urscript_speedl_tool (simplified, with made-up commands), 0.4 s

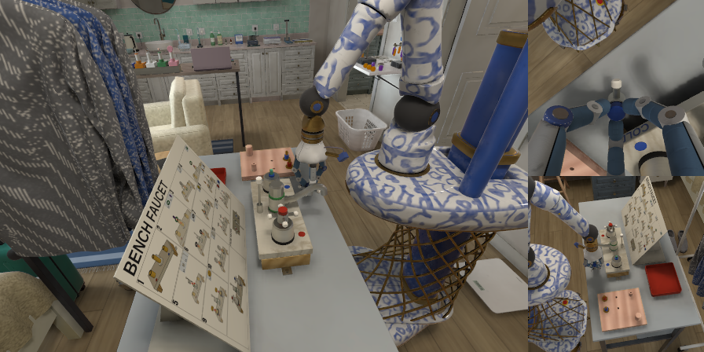R 119 468 649, 1 100 0, -87 1 -50, 17, tips 0 -16 146, 15 9 146, -14 8 146. Base. Camera 536, -2 56 83, 100 4 0

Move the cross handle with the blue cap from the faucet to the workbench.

speedl(in_tool([0.001, -0.004, 0.069, 0.00, 0.00, 0.15]), a=5)
rq_move(252)
set_thumb([0.000, 0.000, 0.000])
set_index([0.000, 0.000, 0.000])
set_middle([0.000, 0.000, 0.000])
set_base([0.000, 0.000, 0.000])
